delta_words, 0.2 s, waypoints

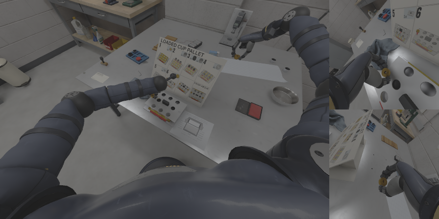R 407 372 573, 0 100 0, -60 0 80, 23, tips 13 28 124, 23 64 125, 7 67 126, -10 42 56, -22 41 51. L -75 557 443, 1 100 1, 62 0 -78, 30, tips 15 -24 124, 23 -69 125, 6 -70 125, -9 -40 62, -22 -40 55. Base. Camera 1356, 0 86 51, 100 0 0

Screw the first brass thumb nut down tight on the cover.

R right 0 close 15t502510498i500495498m500494498r500499500l501499501 L near 1 tipnear 1 ccw 22 tipleft 1 close 5t501500500i500503500m500503500r500499505l500501504 B500500500
